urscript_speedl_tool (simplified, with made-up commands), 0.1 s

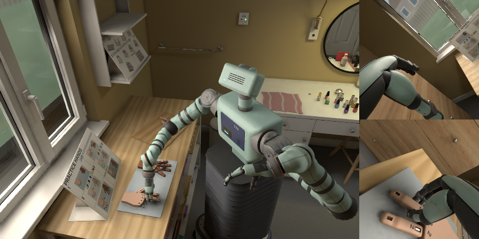R -178 1117 889, 0 100 0, -9 0 -100, 13, tips 13 26 104, 18 52 105, 3 52 105. L 175 681 587, -42 91 -2, 91 42 4, 81, tips 13 10 103, 18 -89 104, 3 -90 105. Base. Camera 1930, -2 58 82, 100 3 0

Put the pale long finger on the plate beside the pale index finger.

right: speedl(in_tool([0.005, 0.003, 0.018, -0.02, 0.03, 0.11]), a=5)
right: rq_move(254)
right: set_thumb([0.000, 0.000, 0.000])
right: set_index([0.000, 0.000, 0.000])
right: set_middle([0.000, 0.000, 0.000])
left: speedl(in_tool([0.002, 0.003, -0.002, 0.00, 0.00, 0.00]), a=5)
left: rq_move(0)
left: set_thumb([0.000, 0.000, 0.000])
left: set_index([0.000, 0.000, 0.000])
left: set_middle([0.000, 0.000, 0.000])
set_base([0.000, 0.000, 0.00])
